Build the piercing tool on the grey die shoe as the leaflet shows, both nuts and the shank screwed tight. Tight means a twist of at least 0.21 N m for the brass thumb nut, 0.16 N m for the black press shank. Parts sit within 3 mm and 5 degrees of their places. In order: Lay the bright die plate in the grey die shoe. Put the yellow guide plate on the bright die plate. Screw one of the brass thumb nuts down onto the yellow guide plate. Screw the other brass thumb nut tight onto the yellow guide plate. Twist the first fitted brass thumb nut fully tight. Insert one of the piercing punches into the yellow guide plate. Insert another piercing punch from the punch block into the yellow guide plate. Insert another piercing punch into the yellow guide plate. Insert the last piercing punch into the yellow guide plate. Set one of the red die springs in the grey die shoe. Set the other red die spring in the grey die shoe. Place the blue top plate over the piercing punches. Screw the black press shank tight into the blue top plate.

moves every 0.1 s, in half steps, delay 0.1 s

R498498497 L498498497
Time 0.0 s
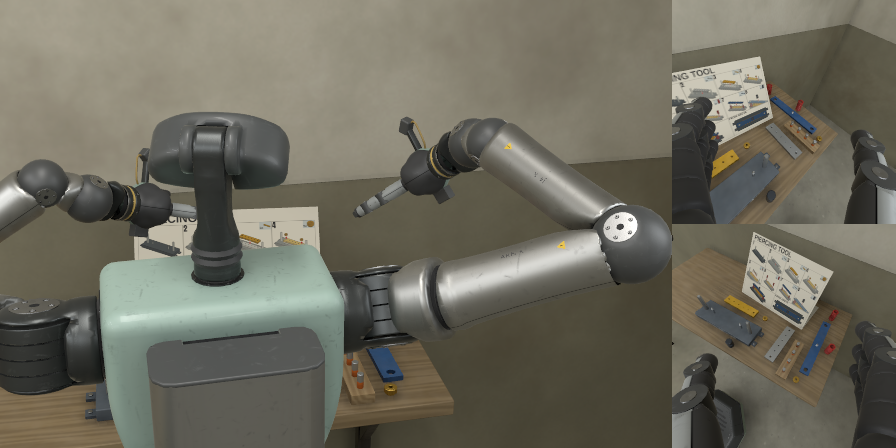C524 R527652630450561561570486570126t500425645i523574647m500574647r477574647e596622516 L439664634558540571580487442126t500576645i523426647m500426647r477426647e335667562

R498494497 L501494497
R501484497e499486503 L501484497e500488500
R501472497e501470502 L498472497e499474498
R499460496e501458502 L498458497e499462498
R498450497e499454503 L499450496e501454502
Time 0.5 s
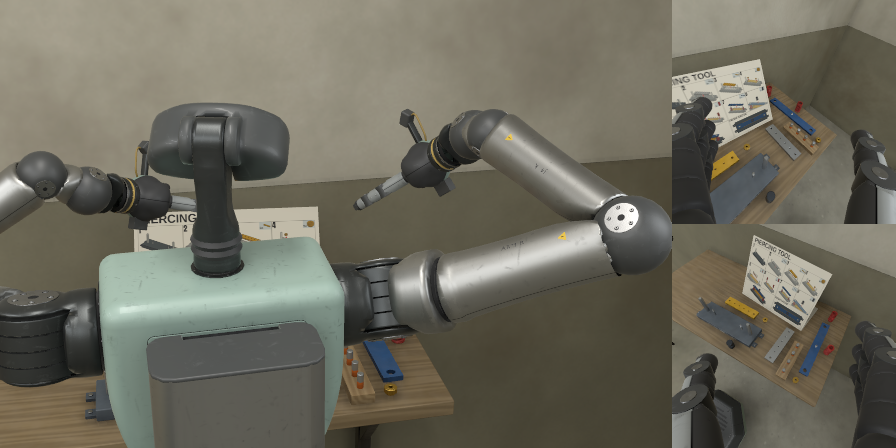C524 R527648630450561561570486570126t500425645i523574647m500574647r477574647e596619516 L439660634558540571581487442126t500576645i523426647m500426647r477426647e335664562

R498446497e498454504 L501446497e502452503
R499452498e499458503 L499454498e501458502
R501460497e501462502 L499460498e500462500
R501462497e501462502 L498462497e500464500
R498460497e501460502 L499460496e500464500
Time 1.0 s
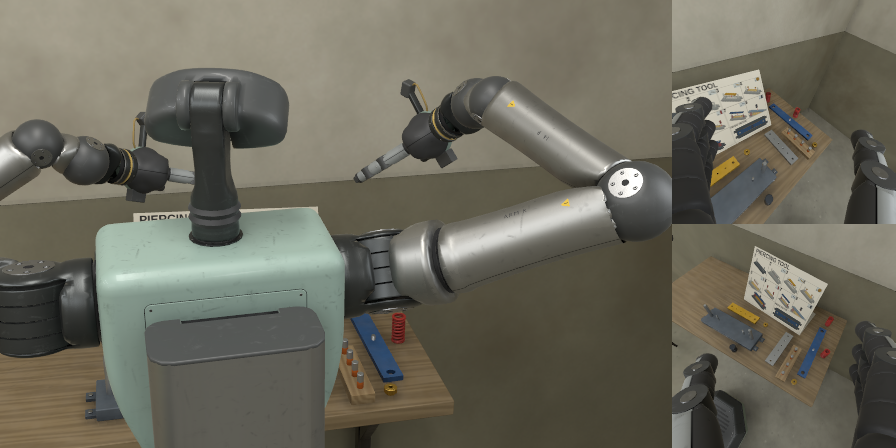C524 R527635630450561561570486570126t500425645i523574647m500574647r477574647e596608516 L439647634558540571580487442126t500576645i523426647m500426647r477426647e335651562

R498458497e499458503 L499458496e500462500
R499460496e501460502 L499460496e500462500
R499460496e502460503 L499460498e500462500
R498454497e501456504 L499456498e500458500
R499458498e499456503 L501458497e500460500
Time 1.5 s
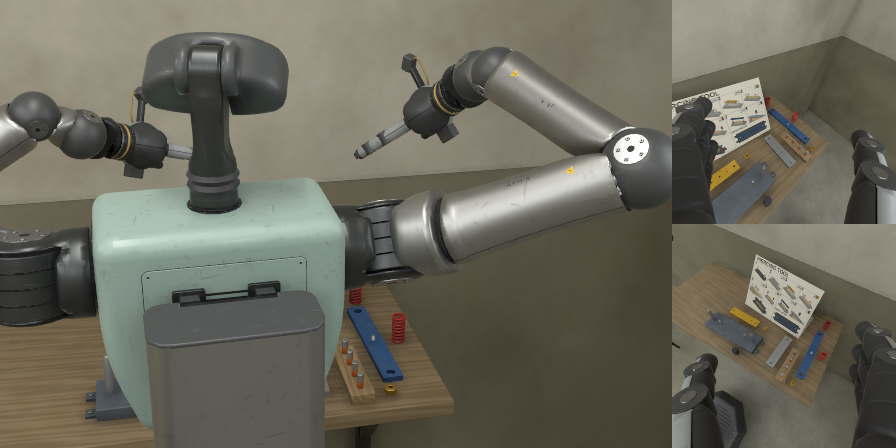C524 R527624630450561561570486570126t500425645i523574647m500574647r477574647e596597516 L439636634558540571581487442126t500576645i523426647m500426647r477426647e335641562

R501464497e501460502 L499464496e499464498
R499470496e502462503 L498470497e498470497
R498482497e502478503 L498484497e499482496
R498494497
hold
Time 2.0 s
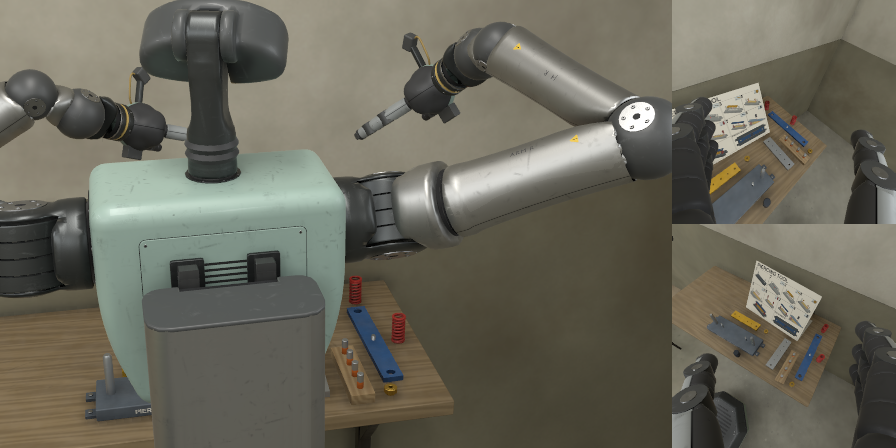C524 R527617630450561561570486570126t500425645i523574647m500574647r477574647e596587516 L439629634557540571581487442126t500576645i523426647m500426647r477426647e335632562

hold
hold
Lt500499500i500502500m500502500r500502500
Lt500498498i500504500m500504500r500504500
Lt500498499i500519505m500519505r500519505
Lt500497499i500520505m500520505r500520505
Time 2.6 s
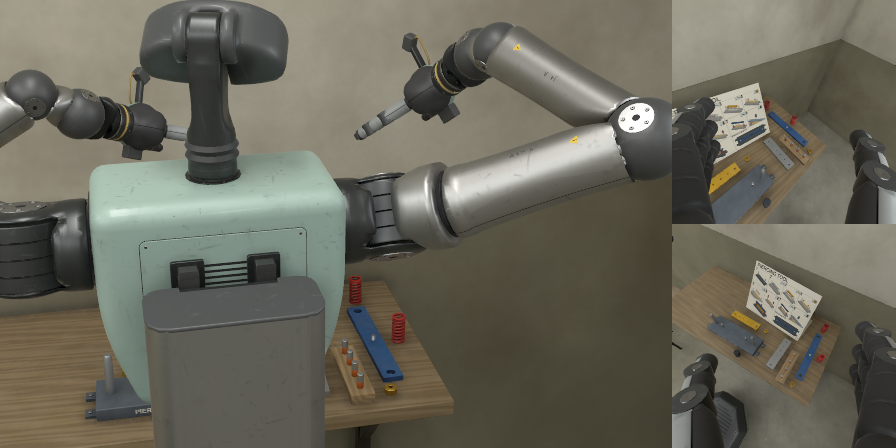C524 R527617630450561561570486570126t500425645i523574647m500574647r477574647e596588516 L439629634558540571581487442126t500574645i523429647m500429647r477429647e335632562

Lt500495500i500520504m500520504r500520504
Lt500494500i500520502m500520502r500520502
Lt500493501i500520501m500520501r500520501
Lt500494501i500520500m500520500r500520500
Li500520498m500520498r500520498
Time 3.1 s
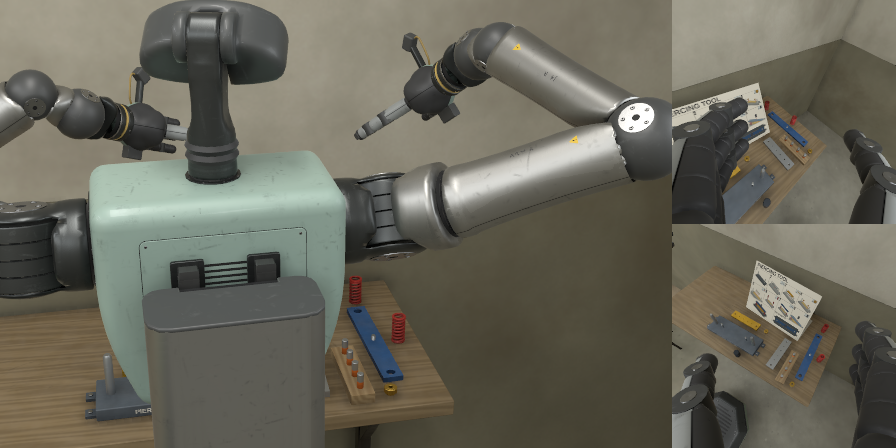C524 R527617630450561561570486570126t500425645i523574647m500574647r477574647e596588516 L439629634558540571580487442090t500567645i523460652m500460652r477460652e335632562

Li500519497m500519497r500519497
Li500515497m500515497r500515497
Lt500499500i500511496m500511496r500511496
Lt500501500i500507497m500507497r500507497
hold
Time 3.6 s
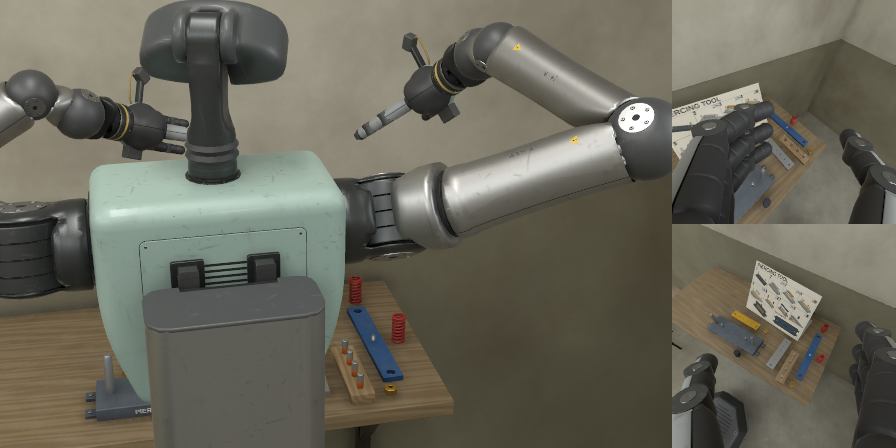C524 R527617630450561561570486570126t500425645i523574647m500574647r477574647e596588516 L439629634558540571581487442065t500564645i523482649m500482649r477482649e335632562

hold
L499496496
L498496494
L498496494
hold
hold
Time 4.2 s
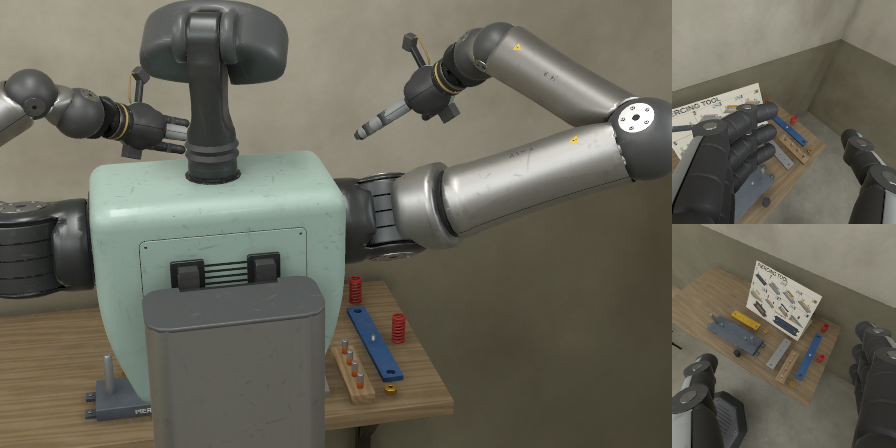C524 R527617630450561561570486570126t500425645i523574647m500574647r477574647e596588516 L439629634558540571580487442063t500566645i523485647m500485647r477485647e335631561

hold
B501498500
B502494502
B504487504
B507480505
B510472507
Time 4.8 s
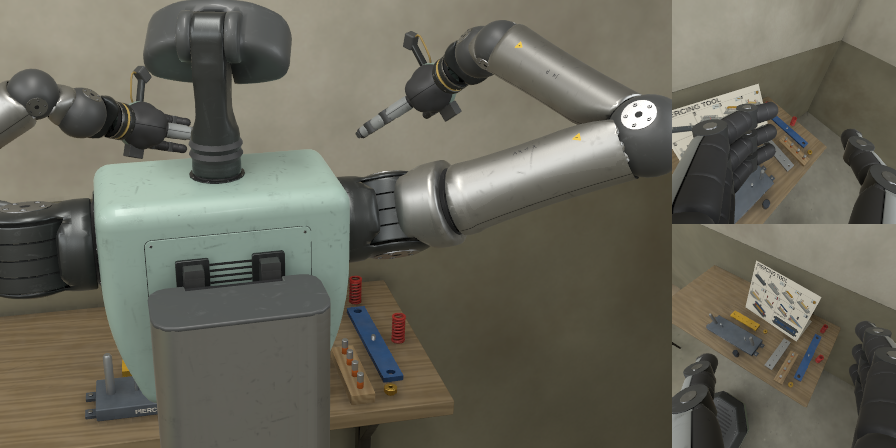C524 R528617631450561561569486571126t500425645i523574647m500574647r477574647e599587518 L440629634557540572581487442063t500566645i523485647m500485647r477485647e337631562

B513466509
B515460510
B516455511
B518450513
B520446514
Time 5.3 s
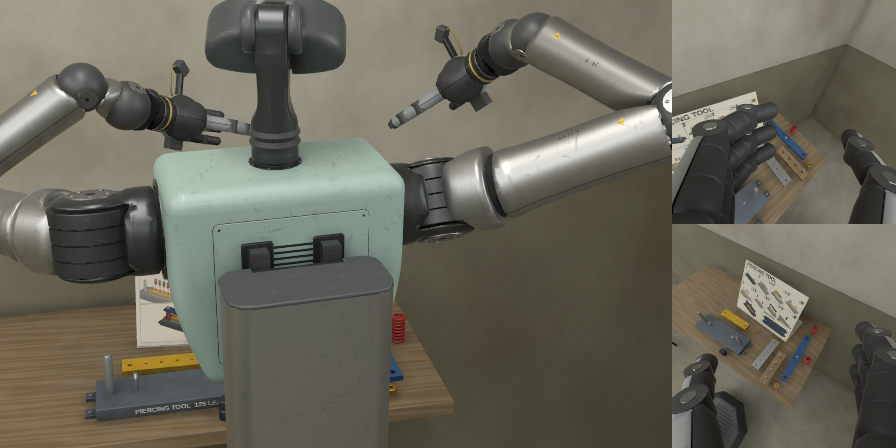C524 R543617647448561559567486573126t500425645i523574647m500574647r477574647e615587534 L455629647554540574583487446063t500566645i523485647m500485647r477485647e352631569

B521442515
B522439516
B524436517
B524435517
B525433517
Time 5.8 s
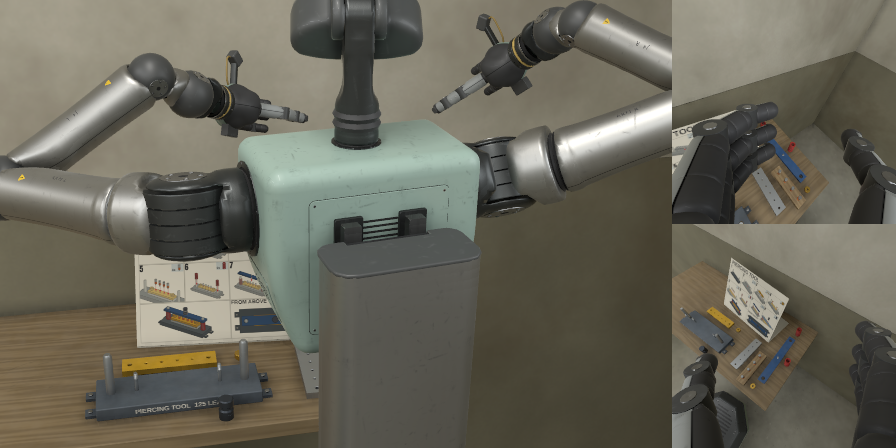C524 R564617671444561556562486577126t500425645i523574647m500574647r477574647e641587562 L476629666550540577586487451063t500566645i523485647m500485647r477485647e377631582

B525431517
B525432517
B524435517
B524436517
B522440516
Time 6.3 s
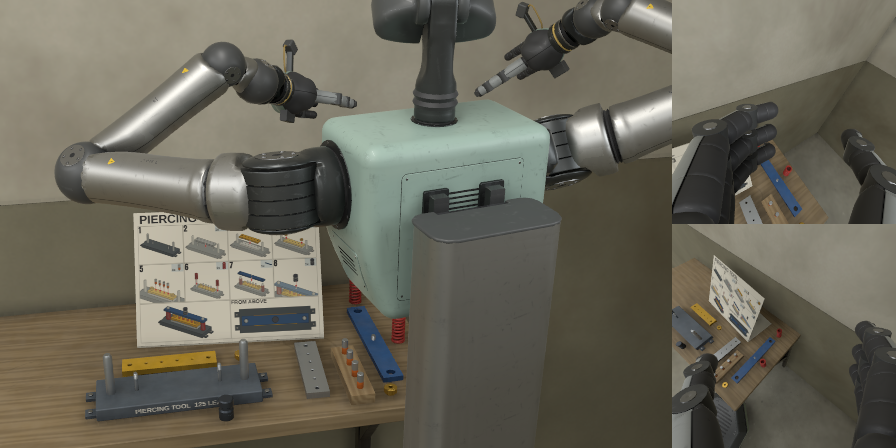C524 R585617699441561552557486581126t500425645i523574647m500574647r477574647e670587595 L498629688545540580589487456063t500566645i523485647m500485647r477485647e404631598

B521444515
B520447514
B518452512
B515456511
B513462510
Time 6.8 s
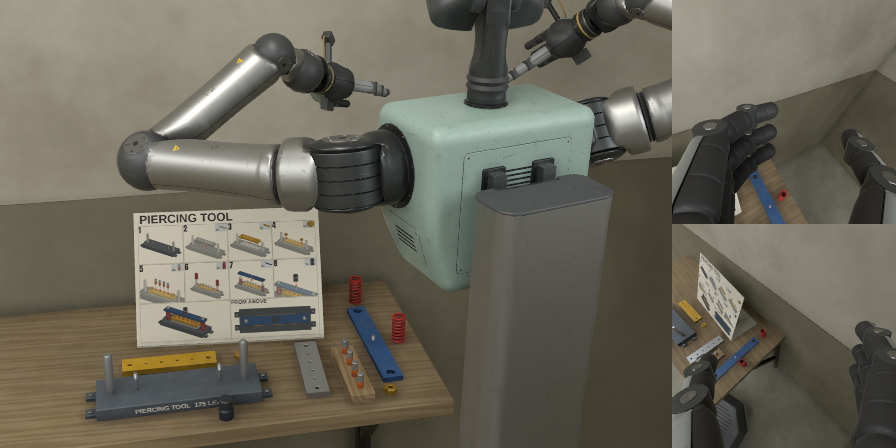C524 R600617723438561549553486584126t500425645i523574647m500574647r477574647e691587624 L514629707540540582591487461063t500566645i523485647m500485647r477485647e426631612

B511469508
B509475506
B507481505
B504488503
hold
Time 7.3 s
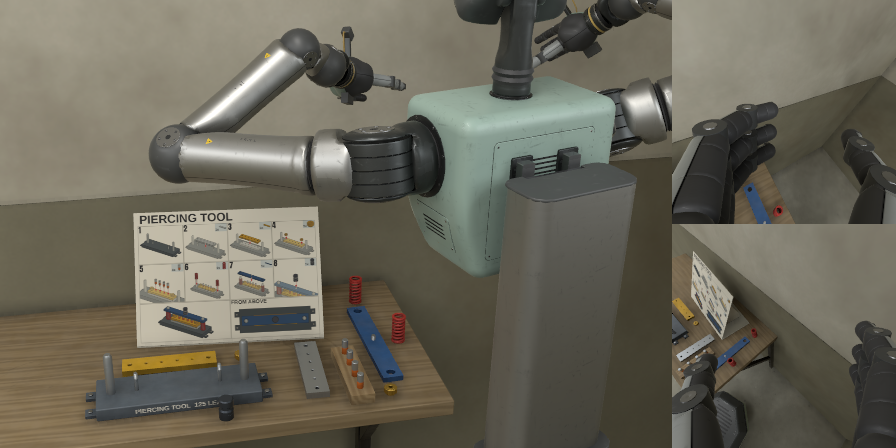C524 R607617735437561547550486585126t500425645i523574647m500574647r477574647e702587640 L521629717538540583592487464063t500566645i523485647m500485647r477485647e437631620

hold
hold
hold
hold
hold
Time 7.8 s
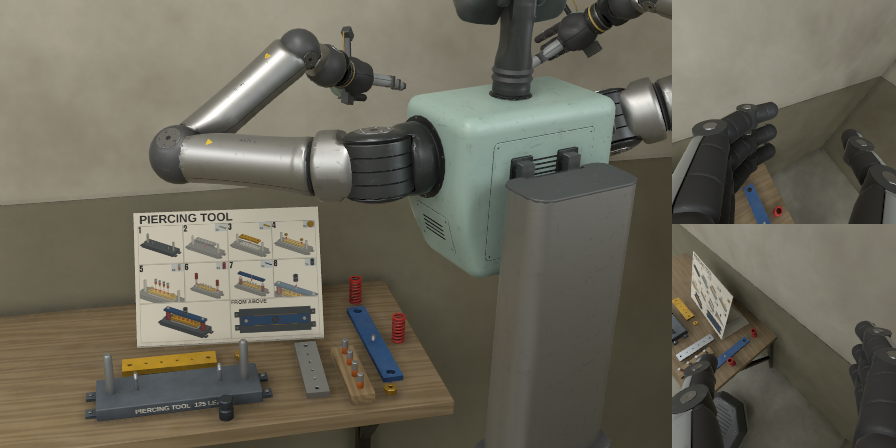C524 R607617734437561547550486585126t500425645i523574647m500574647r477574647e703588641 L521629716538540583592487464063t500566645i523485647m500485647r477485647e438631621

hold
hold
hold
hold
L493516490492498506500
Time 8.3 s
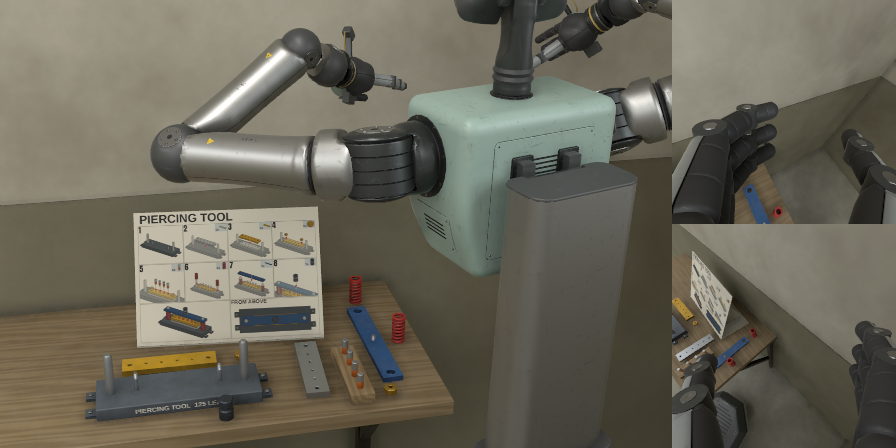C524 R608617735437561547550486585126t500425645i523574647m500574647r477574647e703588641 L522629717538540583592487464063t500566645i523485647m500485647r477485647e438631621

L489538483481498511500
L483562475470496516500e501462509
L477580470461494521500e503434508
L474594465456492525500e504416507
L470606460453490527500e511410512
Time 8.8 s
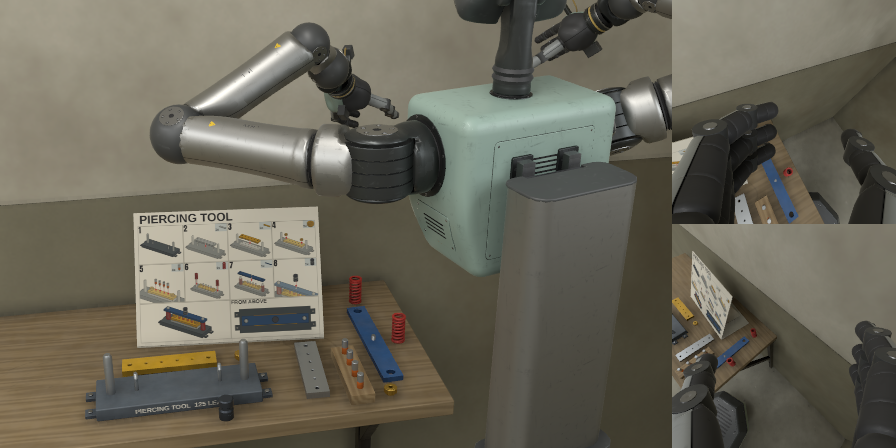C524 R608617735437561547550486585126t500425645i523574647m500574647r477574647e703587641 L517644712528564571595492470063t500566645i523485647m500485647r477485647e438623623

L467612457458490523500e515428512
L466612460463488517500e516436509
L463618460470486513500e508472509
L462618458477486508500e502514511
L464620457482486505500
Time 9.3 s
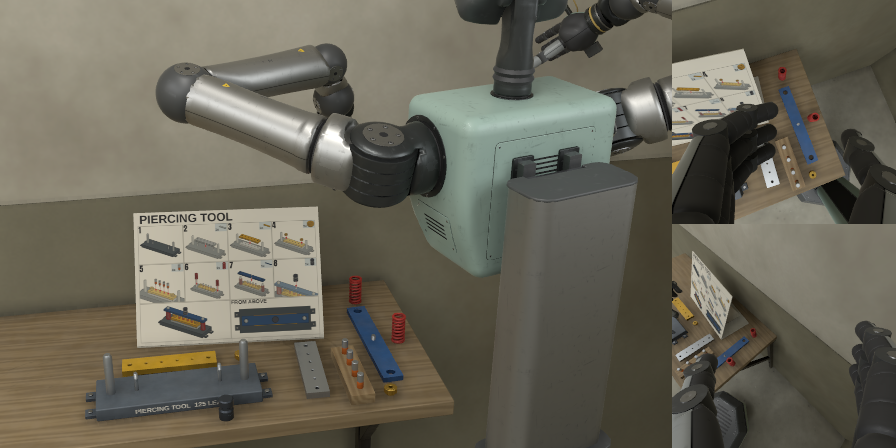C524 R608617735437561547550486585126t500425645i523574647m500574647r477574647e703588641 L507676701509588548598500482063t500566645i523485647m500485647r477485647e441606625

L465618459485486503500
L465620456487486502500
L467618457488484501500
L467618457490484499500
L466616460489486502500e492558484
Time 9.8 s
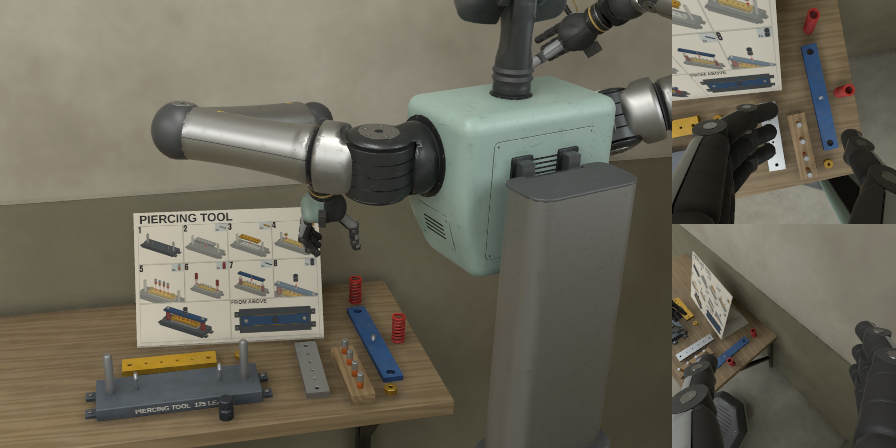C524 R608617735437561547550486585126t500425645i523574647m500574647r477574647e703588641 L498708690502593536600500495063t500566645i523485647m500485647r477485647e439622624

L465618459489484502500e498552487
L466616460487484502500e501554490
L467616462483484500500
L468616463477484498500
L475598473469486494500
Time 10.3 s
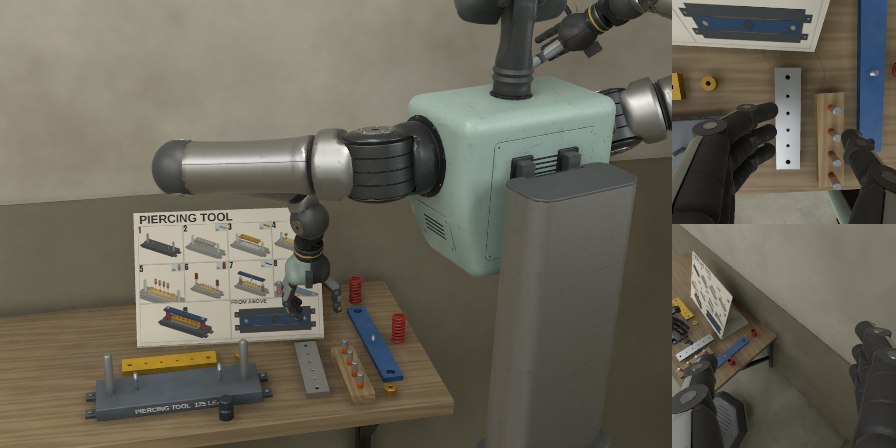C524 R608617735437561547550486585126t500425645i523574647m500574647r477574647e703588641 L489741679496597522600501510063t500566645i523485647m500485647r477485647e438637621

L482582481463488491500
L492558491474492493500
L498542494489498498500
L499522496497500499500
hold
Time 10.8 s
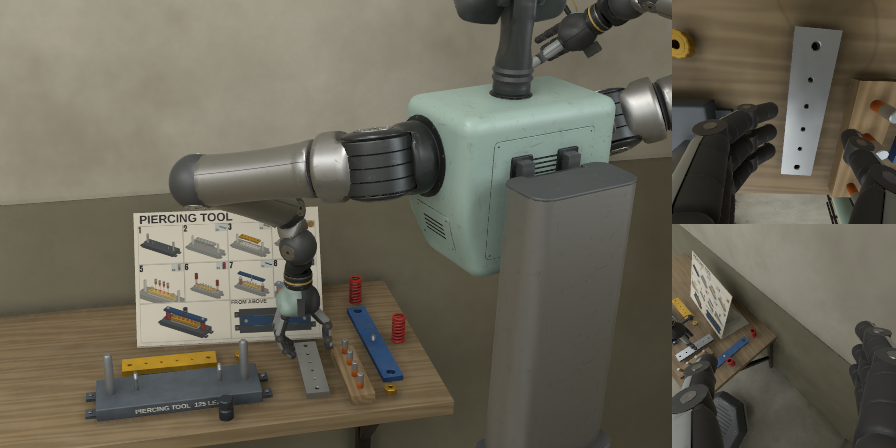C524 R608617735437561547550486585126t500425645i523574647m500574647r477574647e703588641 L486759675500600500599500517063t500566645i523485647m500485647r477485647e444647628

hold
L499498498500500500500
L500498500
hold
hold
